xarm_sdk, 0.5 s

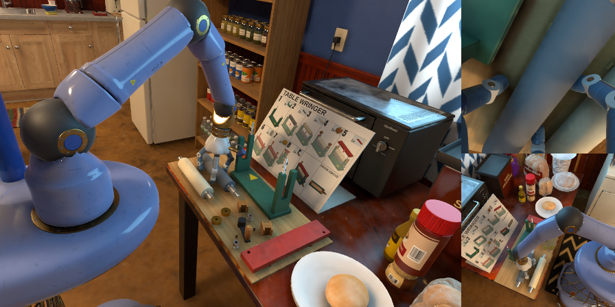R 473 218 27, -11 0 -99, -99 -6 11, 77, tips 0 -47 147, 41 23 147, -40 23 147. Base. Camera 101 -522 606, 44 74 -51, 88 -46 9
arm.set_servo_cartesian([472.9, 218.0, 27.4, 173.7, 0.2, -86.4])
arm.set_gripper_position(462)
arm.move_thumb(0.0, -46.7, 146.7)
arm.move_index(40.5, 23.1, 146.8)
arm.move_middle(-40.5, 23.1, 146.8)
base.move(0.0, 0.0, 0.0)

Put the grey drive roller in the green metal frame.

arm.set_servo_cartesian([471.9, 218.3, 26.0, 173.2, 0.2, -86.3])
arm.set_gripper_position(247)
arm.move_thumb(0.0, -26.4, 144.0)
arm.move_index(18.0, 10.1, 143.0)
arm.move_middle(-18.0, 10.2, 143.0)
base.move(0.2, -0.2, 0.0)
